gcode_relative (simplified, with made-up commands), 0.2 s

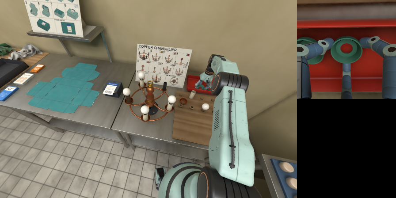R 631 -280 869, 0 -1 -100, 73 68 0, 51, tips 0 -34 146, 30 17 146, -28 17 146. Base. Head -4 54. Camera 43 205 1547, 59 -4 -81, -7 -100 0

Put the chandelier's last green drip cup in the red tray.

G91 G1 X0.0 Y0.0 Z0.0 A0.0 B0.0 C0.0 S37.1
M100 (thumb) 0.0 -7.8 1.9
M100 (index) 9.1 6.4 3.6
M100 (middle) -10.1 6.3 3.5
